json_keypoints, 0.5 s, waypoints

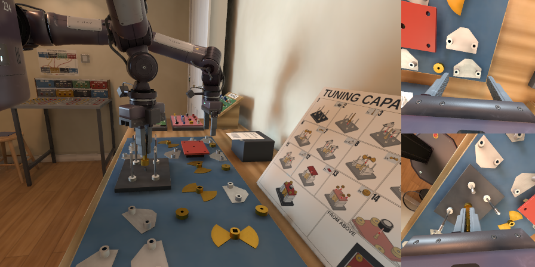R 402 -2 936, 0 0 -100, 78 62 0, 7. L 672 250 909, 0 -1 -100, 4 100 -1, 84. Base. Camera 380 -562 1148, 29 91 -29, 96 -29 4
{"right": {"points": [402.8, -1.8, 1056.1, 391.8, -10.6, 936.1, 413.1, 6.4, 936.0]}, "left": {"points": [671.7, 250.9, 1029.1, 673.7, 301.7, 908.6, 670.0, 197.8, 909.5]}, "base": [0.0, 0.0, 0.000]}

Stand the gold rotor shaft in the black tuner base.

{"right": {"points": [403.1, -3.2, 1056.4, 394.7, -9.9, 936.5, 410.7, 2.8, 936.4]}, "left": {"points": [668.0, 249.2, 1030.0, 670.2, 300.1, 909.5, 666.2, 196.1, 910.5]}, "base": [0.1, -0.1, 0.000]}
